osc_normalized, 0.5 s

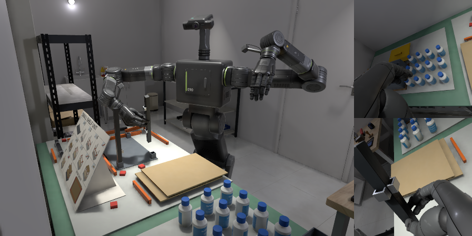R 332 -161 224, -78 46 -43, 62 68 -39, 13, tips 13 37 123, 24 66 126, 5 65 125, -10 40 58, -21 38 54. L 298 371 406, 0 0 -100, -100 0 0, 96, tips 15 12 123, 21 -106 124, 4 -106 125, -13 -107 122, -28 -104 102. Base. Camera 1245 567 598, -82 -49 -30, -51 86 0

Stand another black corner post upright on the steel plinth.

[0.012, 0.124, -0.063, 0.332, -0.406, 0.088, 1.00, 0.000, 0.000, 0.000, 0.000, 0.000, 0.000, 0.000, 0.000, 0.000, 0.000, 0.000, 0.000, 0.000, 0.000, 0.000, 0.000, 0.000, 0.000, 0.000, 0.000, 0.000, -1.00, 0.000, 0.000, 0.000, 0.000, 0.000, 0.000, 0.000, 0.000, 0.000, 0.000, 0.000, 0.000, 0.000, 0.000, 0.000, 0.000, 0.000, 0.000]
